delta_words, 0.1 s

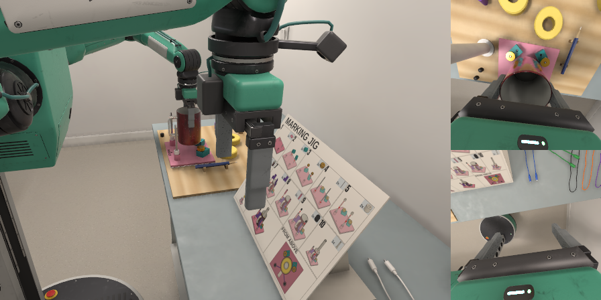R 18 195 341, 0 100 0, 27 0 -96, 110. L -123 429 1112, 0 100 1, 26 1 -96, 87. Base. Camera 579, 1 44 90, 100 -2 0

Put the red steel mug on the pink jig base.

R right 0 L right 1 down 21 near 1 tipaway 0 close 9 B500500500
